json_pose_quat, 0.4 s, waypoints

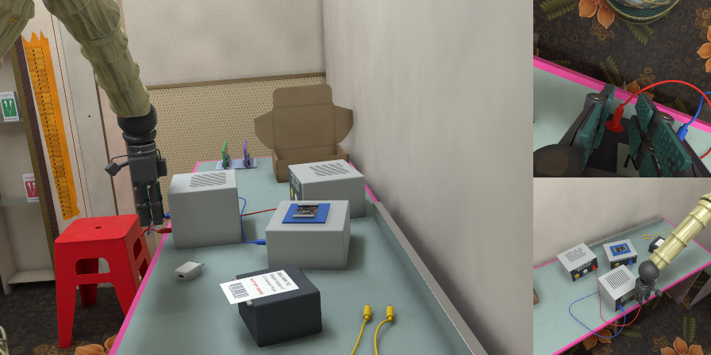R 548 -143 843, 0 0 -100, 33 95 0, 28. Base. Camera 316 -1342 1244, 39 88 -27, 90 -42 -8
{"arm": {"position": [0.548, -0.143, 0.843], "rotation": [0.002, 0.165, 0.986, 0.000], "gripper": 0.028}, "base": [0.000, 0.000, 0.000]}

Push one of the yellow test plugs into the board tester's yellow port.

{"arm": {"position": [0.532, -0.176, 0.923], "rotation": [0.046, 0.111, 0.993, -0.016]}}
